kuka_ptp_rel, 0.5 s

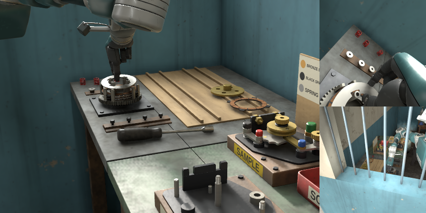R joints 76 68 -99 139 67 -36 -1, 338 -59 77, 7 10 -99, 26 96 11, 7, tips 17 31 125, 17 59 126, 7 45 63, -10 43 56, -22 42 50. Torso joints 669. Base. Camera -208 -1208 411, 49 81 -33, 85 -52 -3

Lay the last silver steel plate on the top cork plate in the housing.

PTP_REL {A1 -0.60, A2 -1.73, A3 -0.22, A4 -0.60, A5 -2.28, A6 -2.09, A7 1.96}
GRIP(0.0)
